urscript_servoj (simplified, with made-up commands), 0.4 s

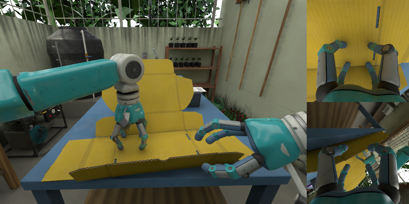R joints 6 24 -16 125 57 -71 -32, 385 -115 80, 35 75 -57, 20 53 82, 64, tips 0 -39 123, 38 0 123, 0 38 123, -39 0 123. L joints 58 12 -46 66 48 -97 8, 509 66 15, 0 0 -100, -74 67 0, 63, tips 0 39 123, 42 0 123, 0 -38 123, -38 0 123. Torso joints 466. Base. Head 0 22. Camera 168 0 277, 93 0 -38, 0 -100 0
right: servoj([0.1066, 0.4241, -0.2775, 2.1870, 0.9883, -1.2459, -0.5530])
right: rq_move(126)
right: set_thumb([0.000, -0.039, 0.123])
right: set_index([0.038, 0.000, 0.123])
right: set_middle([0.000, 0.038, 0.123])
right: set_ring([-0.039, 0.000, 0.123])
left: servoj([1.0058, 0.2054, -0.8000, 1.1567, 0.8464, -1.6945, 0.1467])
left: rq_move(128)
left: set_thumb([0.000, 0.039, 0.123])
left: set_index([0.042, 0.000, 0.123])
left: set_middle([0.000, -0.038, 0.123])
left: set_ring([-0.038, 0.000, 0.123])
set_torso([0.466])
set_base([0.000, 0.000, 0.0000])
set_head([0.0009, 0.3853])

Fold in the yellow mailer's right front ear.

right: servoj([0.2071, 0.5057, -0.1613, 1.8711, 1.4152, -1.3567, -0.5507])
right: rq_move(125)
right: set_index([0.039, 0.000, 0.123])
left: servoj([1.0018, 0.1986, -0.8082, 1.1344, 0.8477, -1.6934, 0.1389])
left: rq_move(136)
left: set_thumb([0.000, 0.040, 0.123])
left: set_index([0.043, 0.000, 0.124])
left: set_middle([0.000, -0.034, 0.123])
left: set_ring([-0.041, 0.000, 0.123])
set_base([0.000, 0.000, 0.0001])
set_head([-0.0019, 0.3855])
